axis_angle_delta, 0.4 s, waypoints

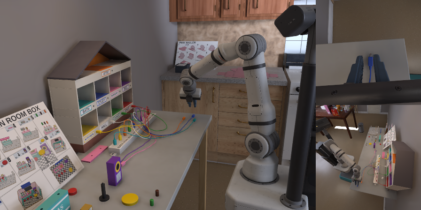R 461 -269 77, 6 -56 -82, -99 -12 0, 19. Base. Camera -14 1152 562, 42 -86 -31, -90 -43 -3

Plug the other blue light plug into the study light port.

position: -0.2 0.0 -5.9; rotation: 0.00 0.00 -1.00 5.1
base: 0.0 0.0 0.0
